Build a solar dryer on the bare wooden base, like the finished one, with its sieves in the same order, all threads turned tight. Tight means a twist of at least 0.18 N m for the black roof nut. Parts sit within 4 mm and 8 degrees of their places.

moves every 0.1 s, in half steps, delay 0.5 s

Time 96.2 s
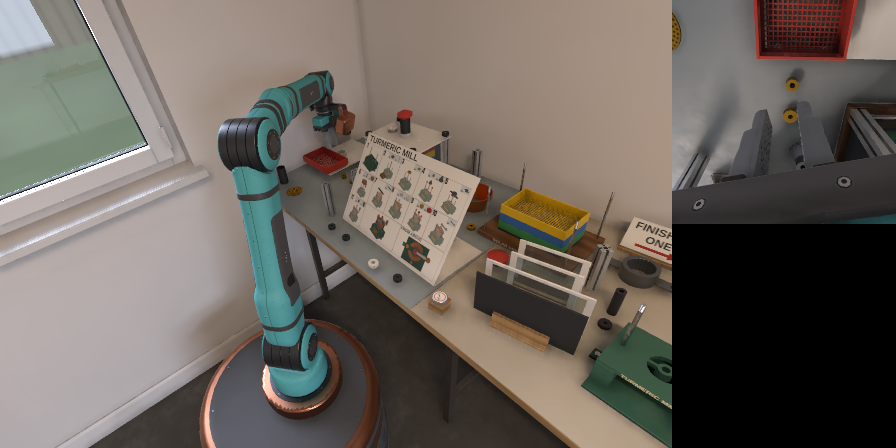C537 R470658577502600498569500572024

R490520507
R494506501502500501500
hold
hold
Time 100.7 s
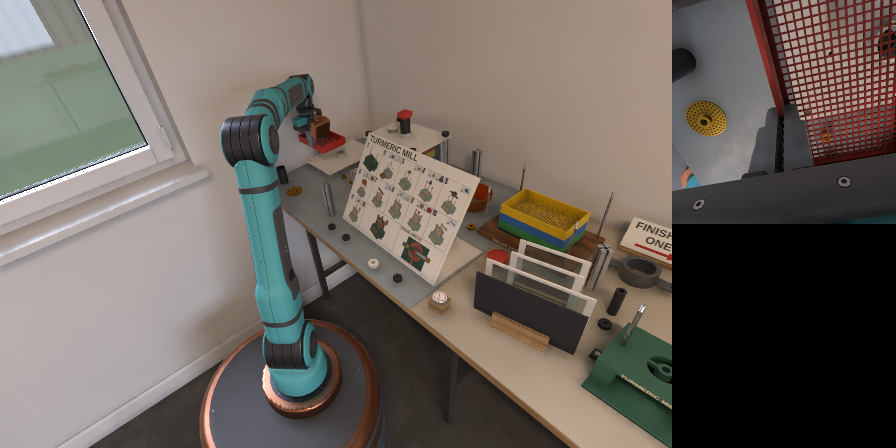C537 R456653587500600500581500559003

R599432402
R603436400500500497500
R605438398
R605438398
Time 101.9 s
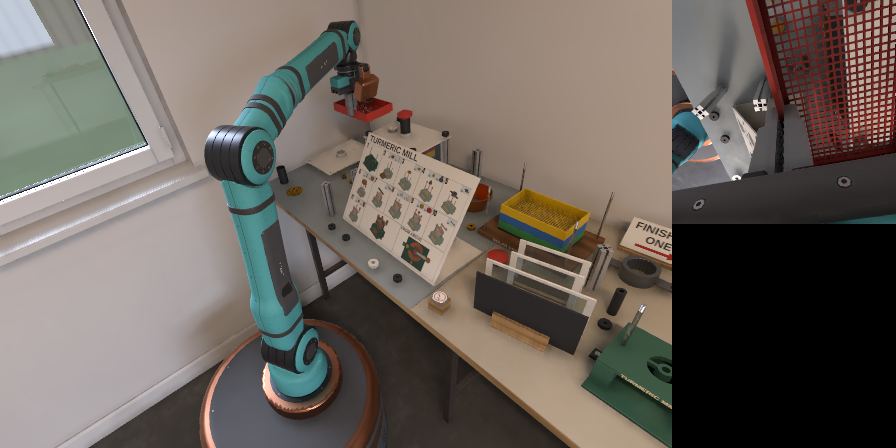C537 R503614542499600501581500559003

R613494390498502499500
R613502390
R613510390
R613518392
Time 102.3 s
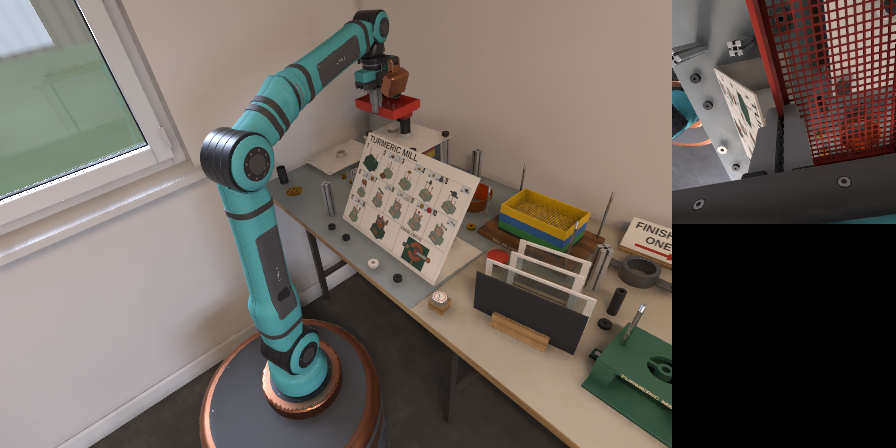C537 R523608523499600501581500559003

R613526392
R612532393
R611538395
R609546397
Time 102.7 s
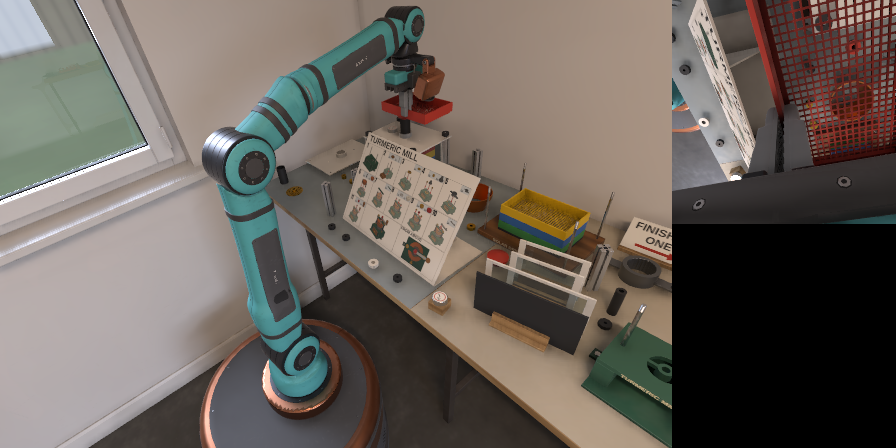C537 R543608504499600500581500559003

R608552398
R605556399
R605558399
R605560399
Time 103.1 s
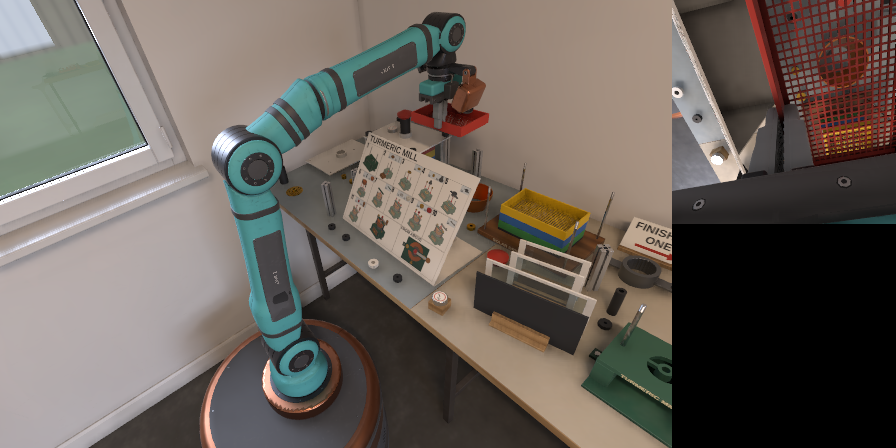C537 R562613486499600500581500559003

R604560400
R603560402
R598560406
R588562416
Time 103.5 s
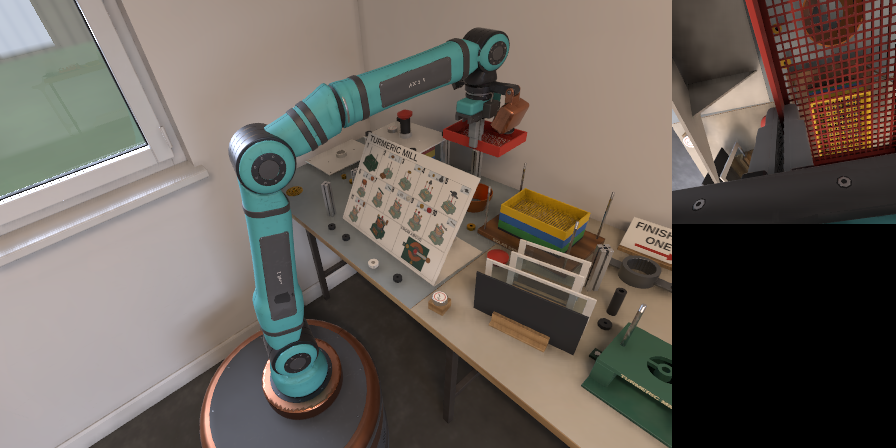C537 R581623468499600500581500559003

R574560428
R551552453
R530540472
R510522490
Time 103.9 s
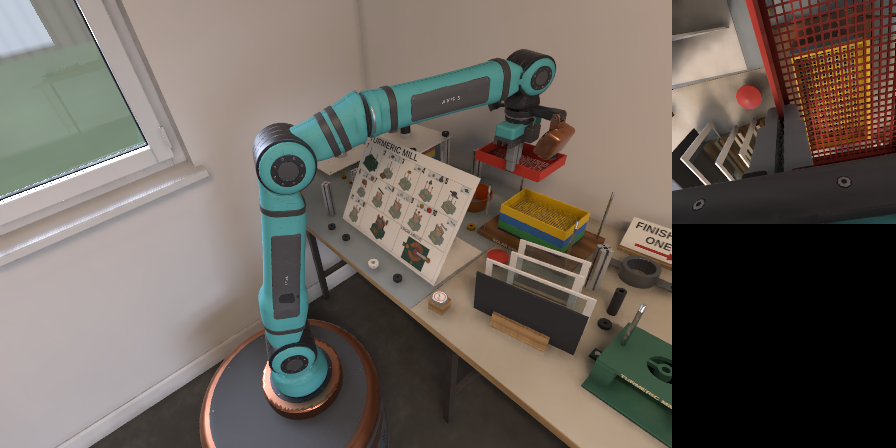C537 R599633451499600500581500559003

hold
hold
hold
hold
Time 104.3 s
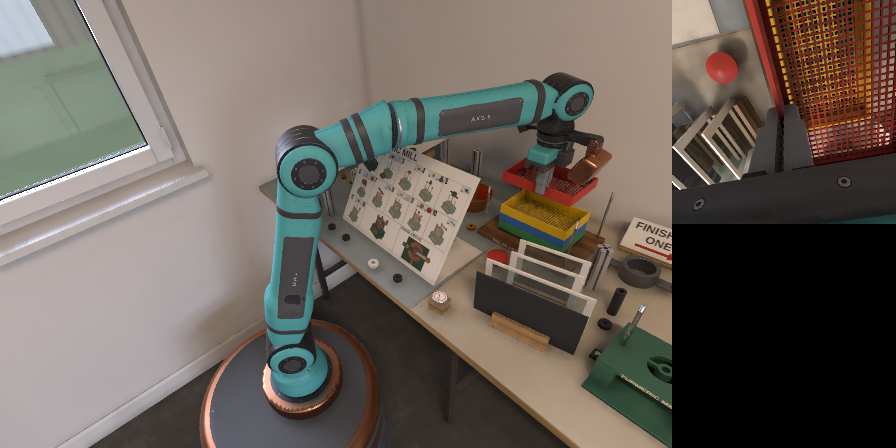C537 R610643441499600500581500559003

hold
R498498503
R496498505
hold
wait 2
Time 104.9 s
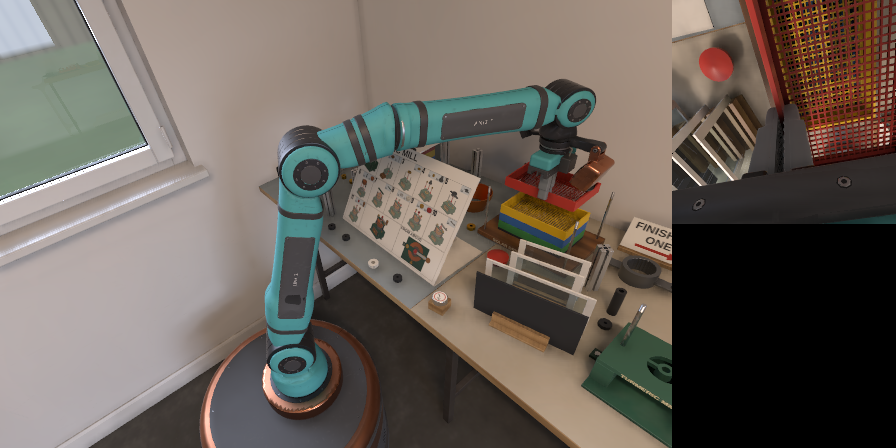C537 R610644440500600500581500559003

R496508502501500498500
R496524502
R498546503502500497500
R499562504505500496500
R499560504
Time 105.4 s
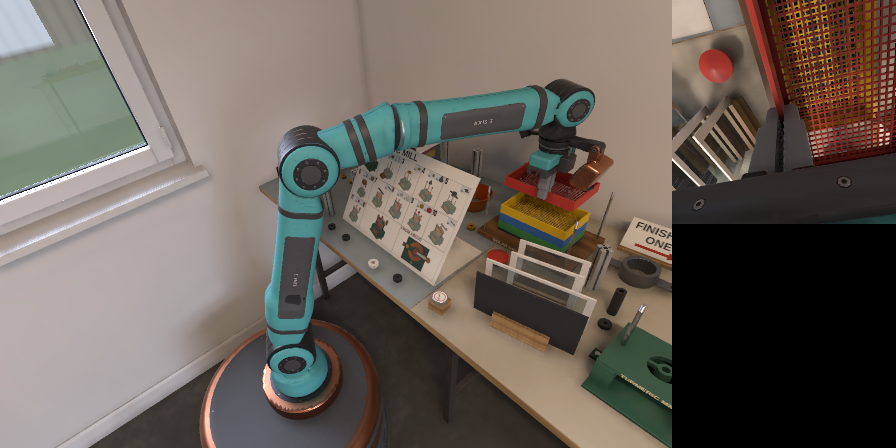C537 R610645441500600500581500559003

R496546502
R496530502
R497518500
R497510500
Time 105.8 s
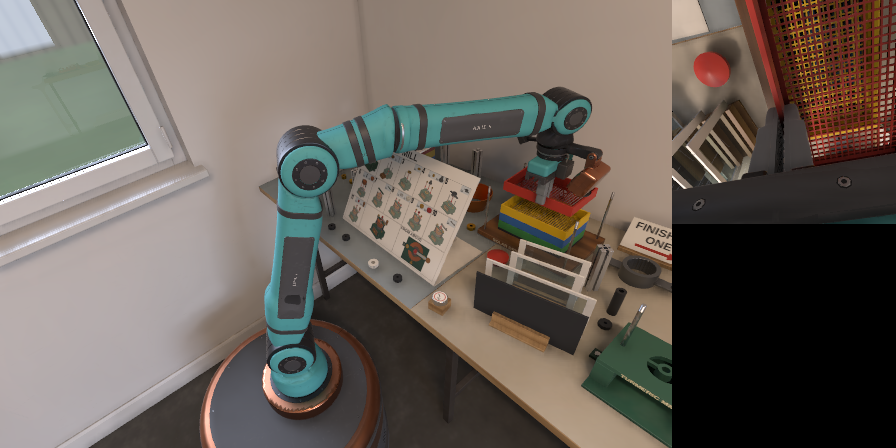C537 R610652441501600501581499559003

hold
R498498496
R496498492
R497498493497500500500
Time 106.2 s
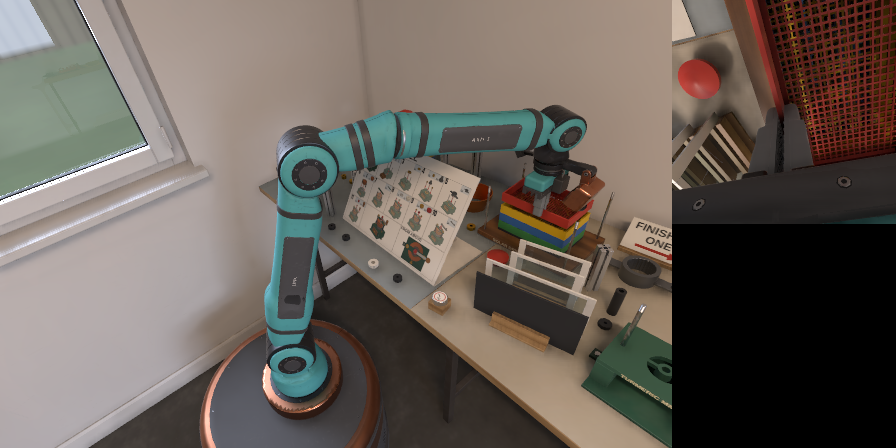C537 R610659441502600502581497559003

R497500498
R499500502494500501500
R498504503
R498502503497500500500
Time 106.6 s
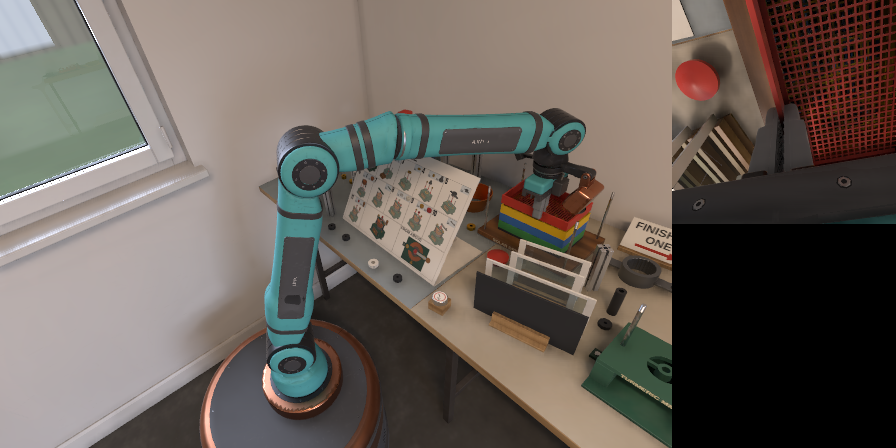C537 R610660441502600502581497559003

hold
hold
R497498500500500500521
hold
